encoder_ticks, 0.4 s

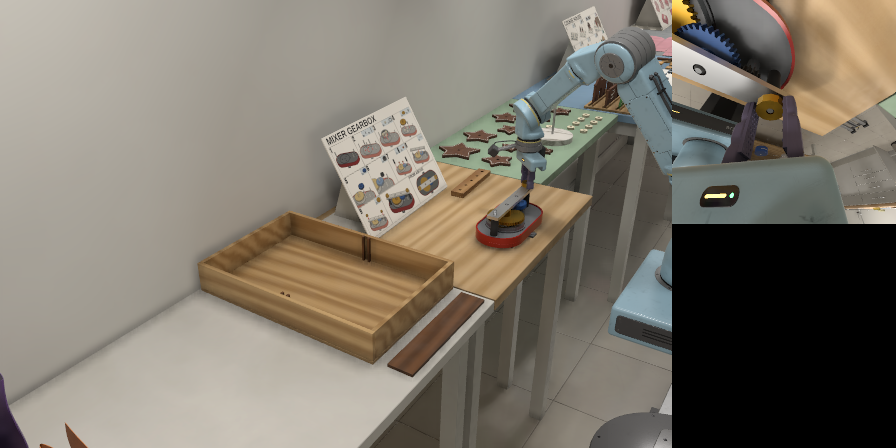R joints -16 29 -32 110 6 55 92, 521 -70 953, 0 0 -100, 71 -70 0, 29. Torso joints 489. Base. Camera -121 1568 1702, 56 -70 -46, -79 -61 -4
1871,2379,1679,3294,2119,2676,3094,29,489,0,0,2048

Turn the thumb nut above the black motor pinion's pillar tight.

1756,2415,1504,3319,2226,2712,3540,20,489,0,0,2048
